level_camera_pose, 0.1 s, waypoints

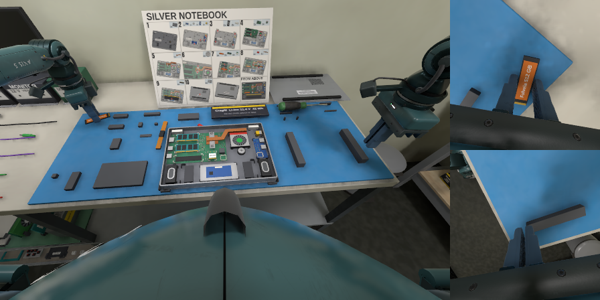R 364 340 298, 0 100 0, 5 0 100, 4. L -446 419 483, 0 100 0, -48 -1 88, 24. Base. Head 0 52. Camera 440, 0 78 62, 100 0 0
R591585324500600500505500600004 L388605371500600500452499588024 B500500500 E500500

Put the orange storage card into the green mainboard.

R591585325499600500506500600007 L388605371500600500452499588008 E497498
